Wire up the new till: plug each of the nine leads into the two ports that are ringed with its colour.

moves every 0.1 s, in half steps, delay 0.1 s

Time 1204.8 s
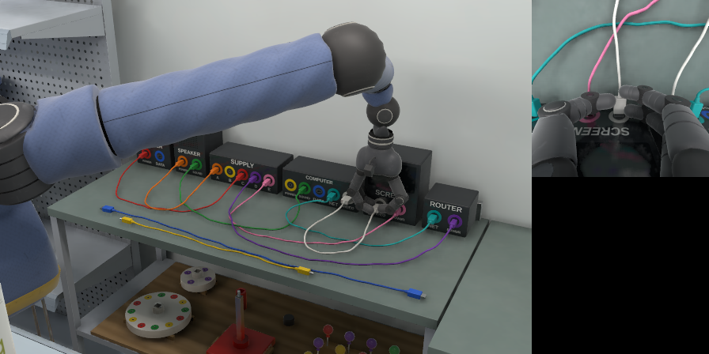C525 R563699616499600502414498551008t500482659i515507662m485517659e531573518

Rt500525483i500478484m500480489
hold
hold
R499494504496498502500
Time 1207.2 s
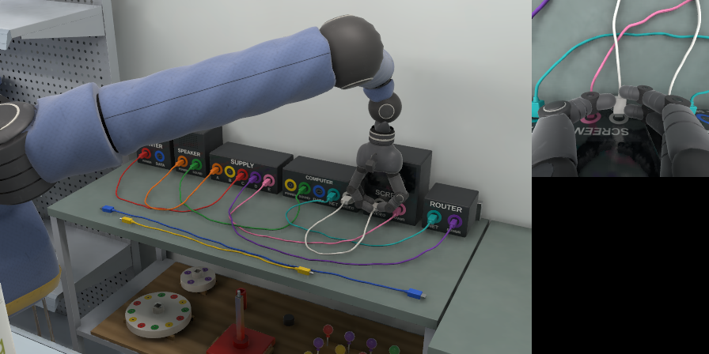C525 R562697614495600496413498549007t500482659i515507662m485517660e530571521

R501508506
R499506504
R499504504
R502502504
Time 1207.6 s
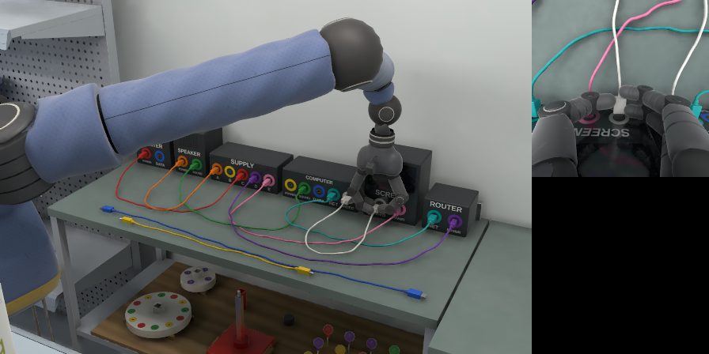C525 R563699615496600497413498549008t500482659i515507662m485517659e530572521

hold
R499502504
R494500508
R497500508
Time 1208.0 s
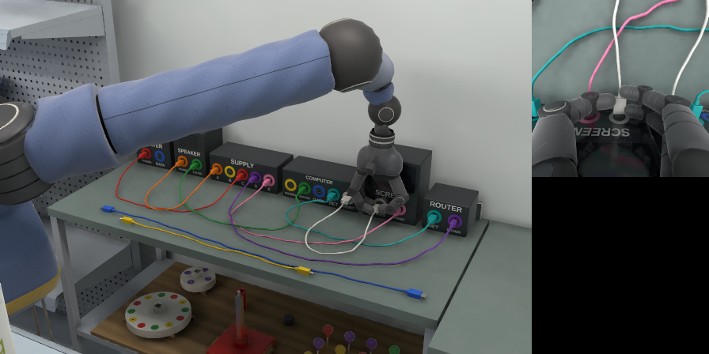C525 R563699615496600498413498549008t500482659i515507662m485517659e530572521

R500500507497500500500
R501500508500500500500
R503498509503498500500
R503498509501498498500
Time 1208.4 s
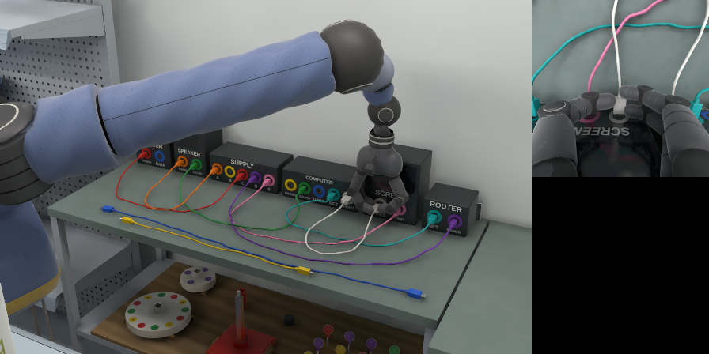C525 R563699616497600500413497550008t500482659i515507662m485517659e530573520

hold
hold
R502498514506500499500
R504498515511500495500
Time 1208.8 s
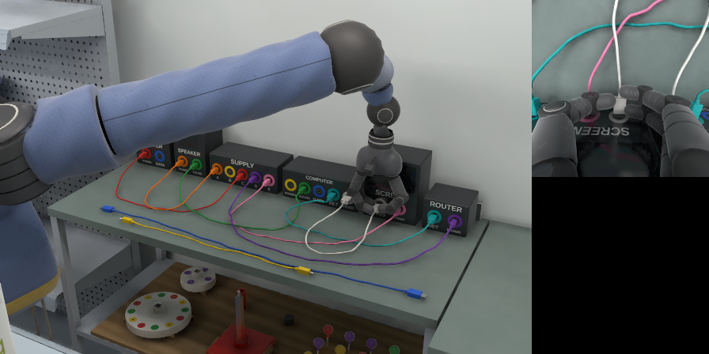C525 R563699616498600500413498550008t500482659i515507662m485517659e530573519

hold
R504496515504500498500
hold
hold
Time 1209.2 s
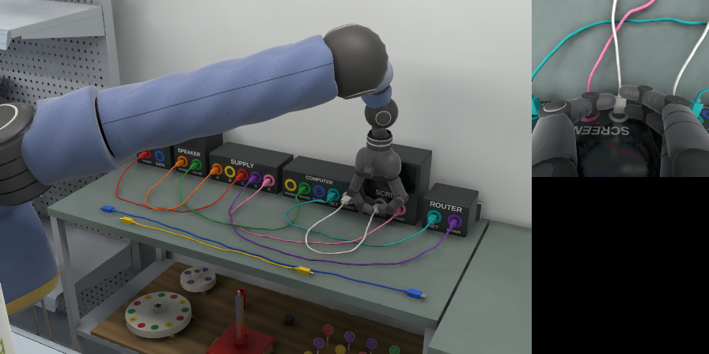C525 R563699616500600504413498550007t500482659i515507662m485517660e531573515

R506496516
R506496519
R508496520503498500500
R507496522
R508496523t500524484i500479485m500481490
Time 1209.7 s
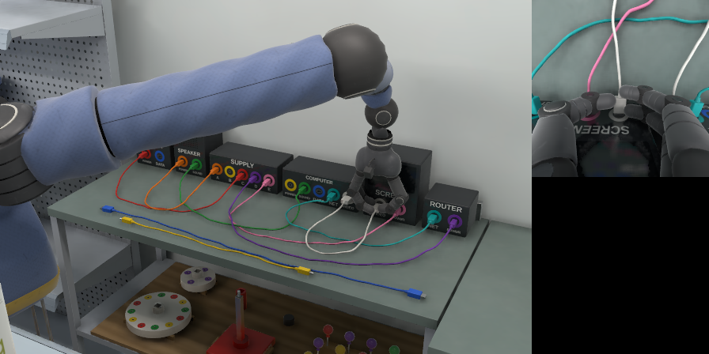C525 R563699616500600505413498550007t500482659i515507662m485517660e531574515

Rt500522486i500480487m500483491
R506496519t500520488i500482489m500484493
Rt500518490i500484490m500486494e501514513
Rt500515491i500486491m500488495
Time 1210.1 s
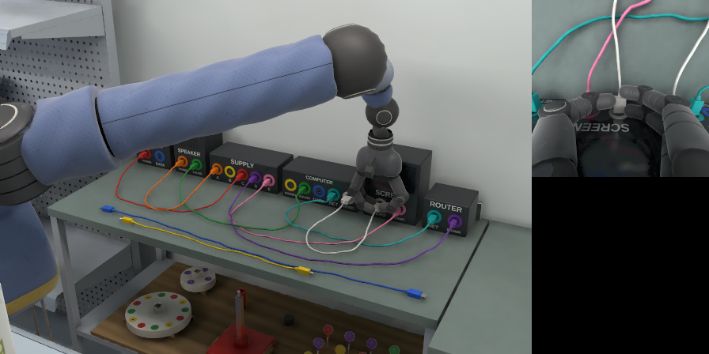C525 R564699617500600505413498549008t500482659i515507662m485517660e531574516

Rt500513493i500488493m500490496
Rt500511495i500489494m500492497
Rt500508496i500491495m500494498
Rt500507496i500492496m500495498
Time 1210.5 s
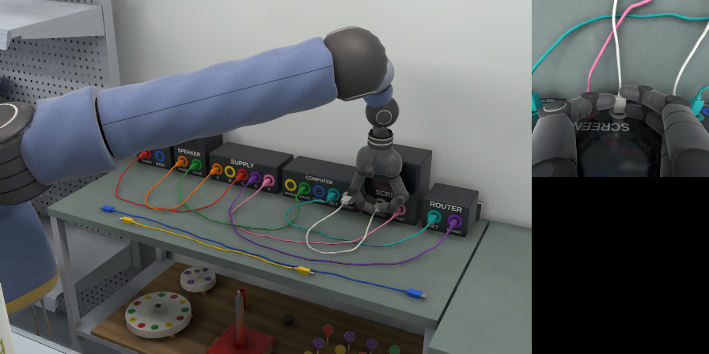C525 R564699617501600505413498549008t500481660i515507662m485517660e531575516

R502498511t500504497i500498497m500498499
R499498504t500498499i500509498m500503500
R497498500t500494500i500515498m500507500
R497496498t500493500i500515499m500507500
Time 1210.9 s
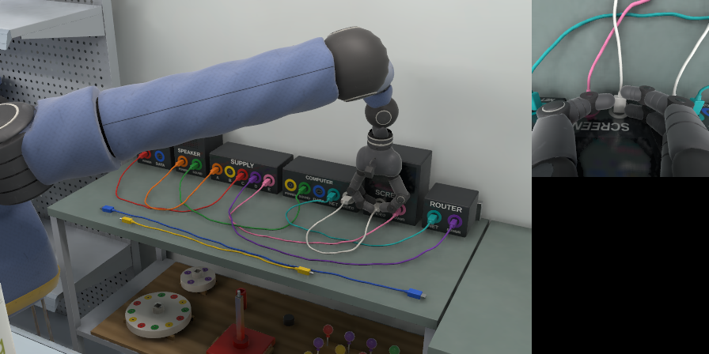C525 R564699617501600506413498549012t500480659i515512660m485518660e532574515

R496494499t500493501m500508501
R496490499i500504500m500508501
R497480500m500506501
R495472497t500499500
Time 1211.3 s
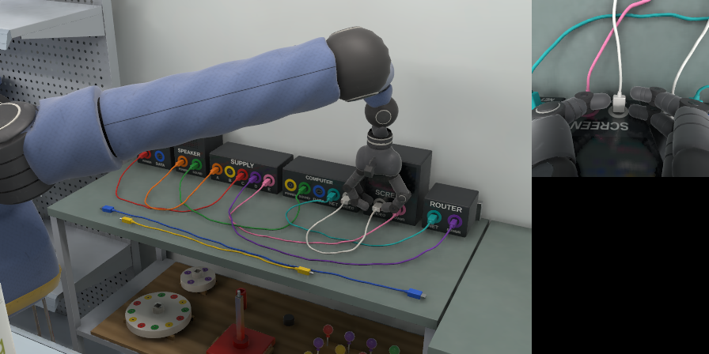C525 R564698617501600506413498549029t500473659i515524660m485525660e532574514

R488468482t500501499
R480470466497500500500m500499500
R474480453494500501500t500502500m500497500
R469490447493498500500
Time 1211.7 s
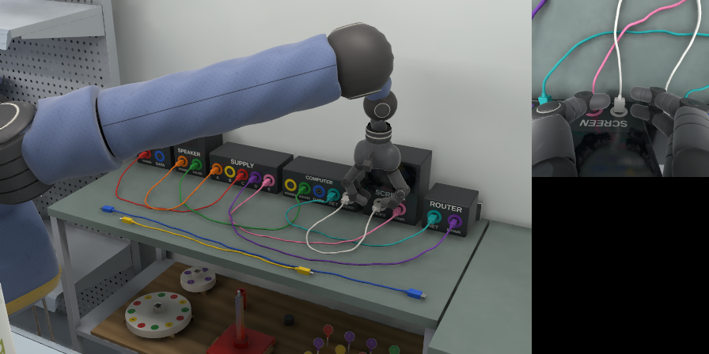C525 R561692613501600505413498549029t500473658i515524660m485527660e532571509

R468498444492498501500e502496470
R472498449492498501500e501496474
R481496467e501500484
Re500502503
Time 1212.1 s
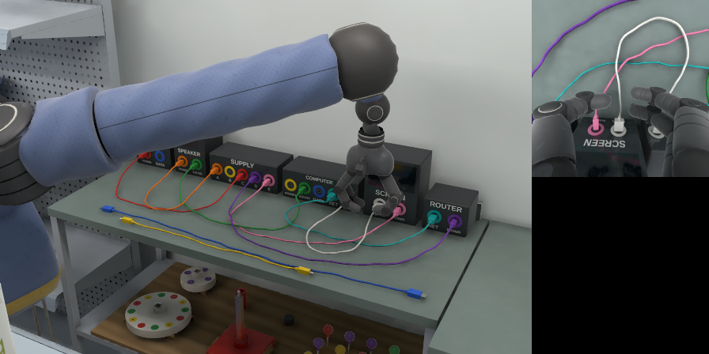C525 R556692601501600500412500548027t500475659i515524660m485524660e532570501

hold
hold
R487468501500494500500
R473440503500488500500
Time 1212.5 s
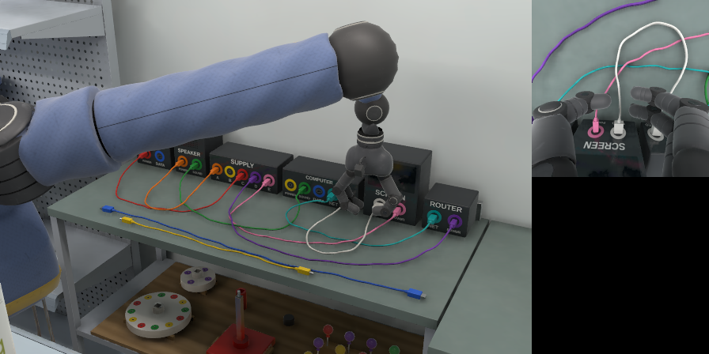C525 R556692601500600499412500548027t500475659i515524660m485524660e532569501

R450436509500482500500
R425454516500478500500e491472509
R405474521500474500500
R394488523500472500500
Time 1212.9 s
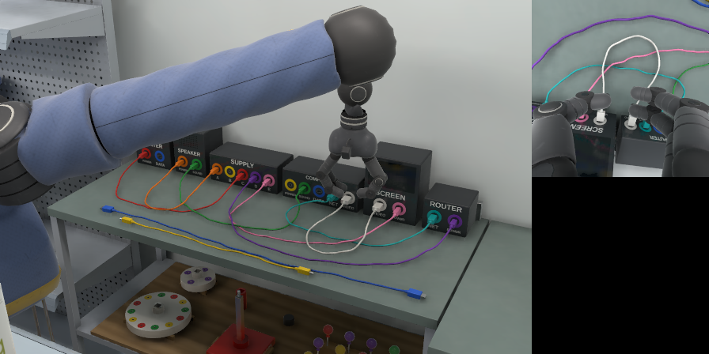C525 R544681604501600500406500535027t500475659i515524660m485524660e531563500

R388498524499470502500
R386498523499470502500e494492537
R386498523499472502500e491488540
R385496525500470500500e491490540
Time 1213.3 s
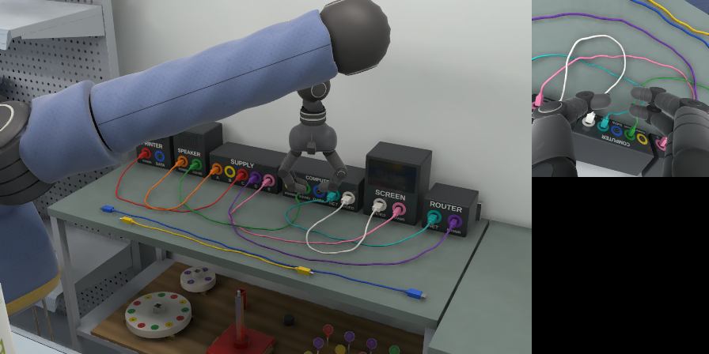C525 R521680609501600500401501514027t500475659i515524660m485524660e529560505

R387498526500470500500e491492545
R386498523499470502500e490492549
R386498523499472502500e488492552
R386498523500472503500e486494556
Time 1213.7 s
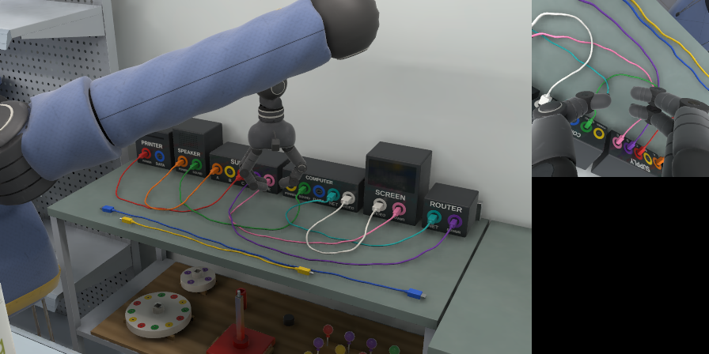C525 R497680614501600499400501492027t500475659i515524660m485524660e527557516

R385498525500470503500e482494561
R388498524499470502500e480494564
R388498524499470502500e476496569
R388498524500470500500e474494569
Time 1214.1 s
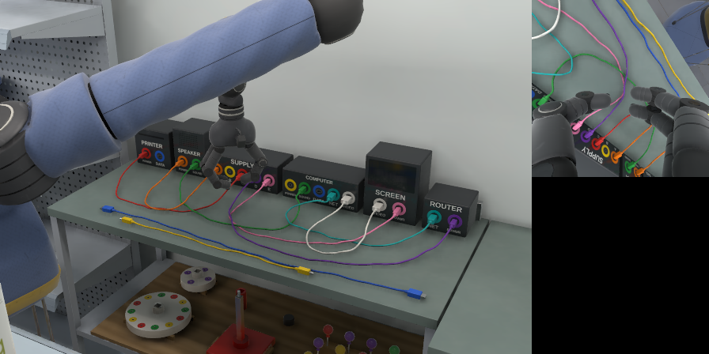C525 R474680619501600499404501471027t500475659i515524660m485524660e522554529

R386498523502472501500e468494573
R386498523500472503500e466494574
R388496524499470502500
R388498524500470500500
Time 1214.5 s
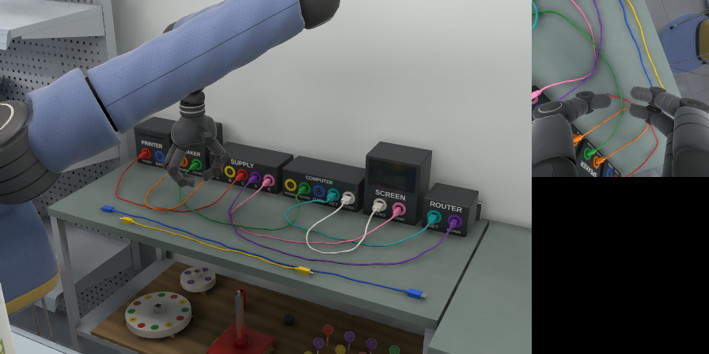C525 R450680624501600500413500451027t500475659i515524660m485524660e515551546

R386498523500470500500
R387498521500472503500e447494575
R386498523500472503500e442494576
R388500524500470500500
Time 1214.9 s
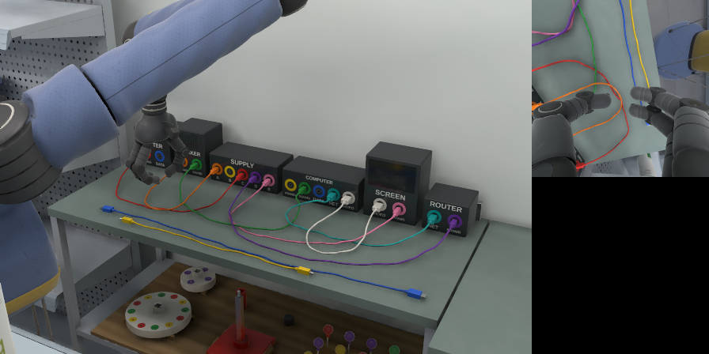C525 R427680629500600500425500434027t500475659i515524660m485524660e503550564

R389508523500470500500
R394520523500470503500
R403542520500470503500e440530575
R414562518500472500500
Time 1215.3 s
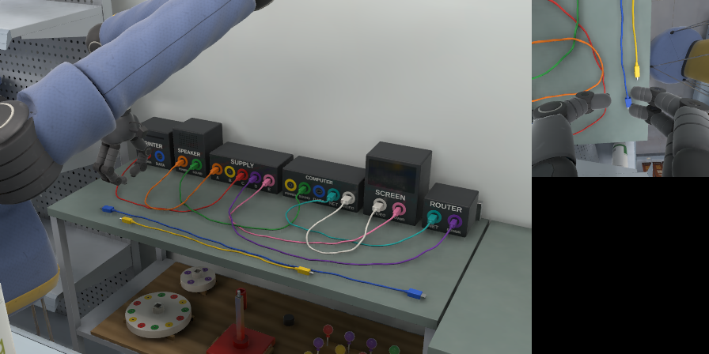C525 R404684635500600500442500418027t500475659i515524660m485524660e489551582

R429572514500476500500
R446568511502480501500
R472540505502488501500
R490512500
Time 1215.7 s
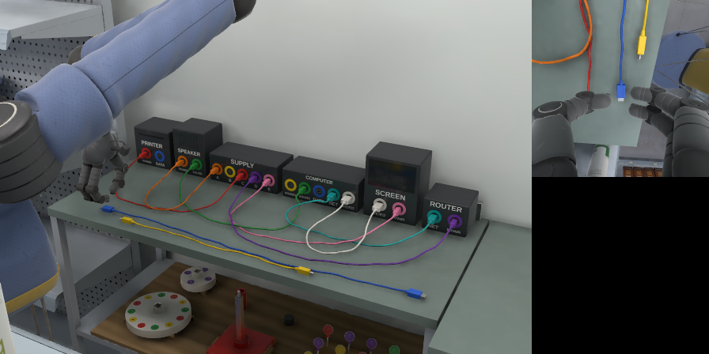C525 R391698637500600499457499410027t500475659i515524660m485524660e477560597

hold
hold
R507510497500492500500
R514522498500484500500
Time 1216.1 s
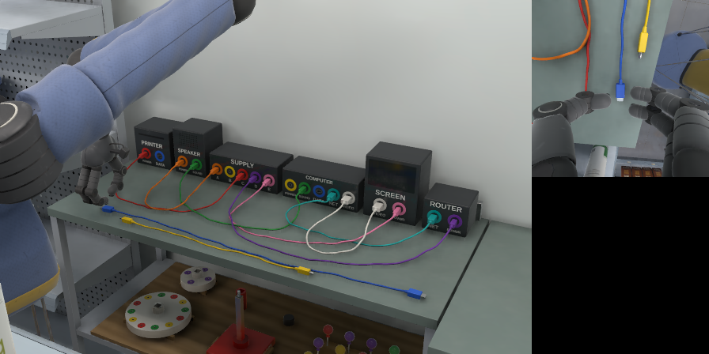C525 R391699637500600500458500409027t500475659i515524660m485524660e477561598

R512528496502486501500
R507526497502490501500
R501522498
R500520500e495512507
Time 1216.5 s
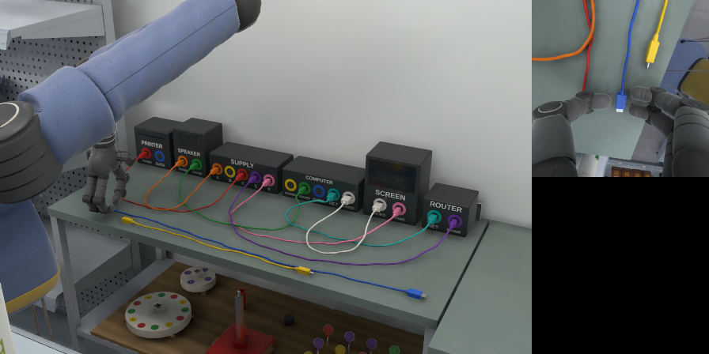C525 R394705637499600500466500406027t500475659i515524660m485524660e479565597

R498512499e498506503
hold
hold
R497498500
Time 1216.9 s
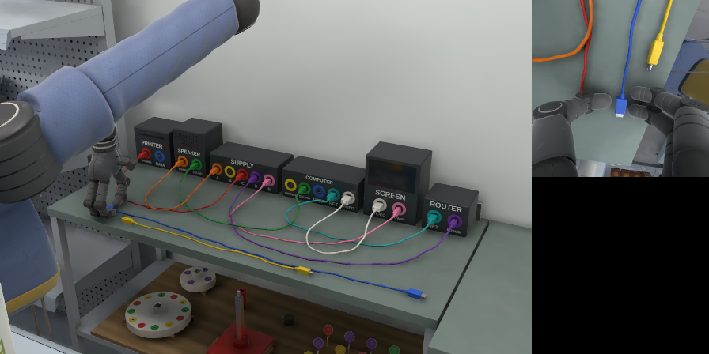C525 R394707637500600500466500406027t500475659i515524660m485524660e479566598

Rt500503500i500496500m500496500
Rt500504500i500495500m500495500
Rt500504500m500495500
Rt500503500i500495500m500495500
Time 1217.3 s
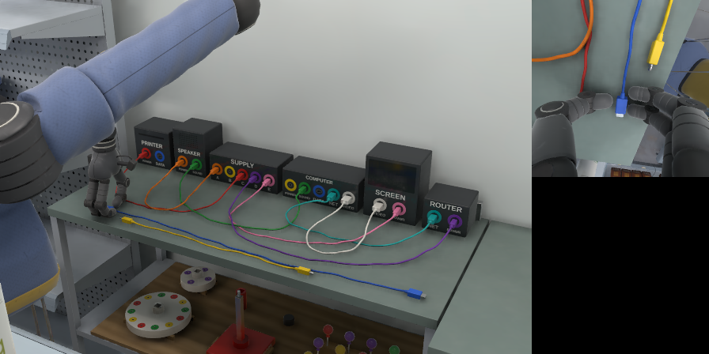C525 R394707637499600500466500406020t500478659i515520660m485521660e479566598

Rt500503500i500495500m500495500
Rt500503500i500495500m500495500
Rt500504500i500495500m500495500
Rt500499499i500495500m500500499
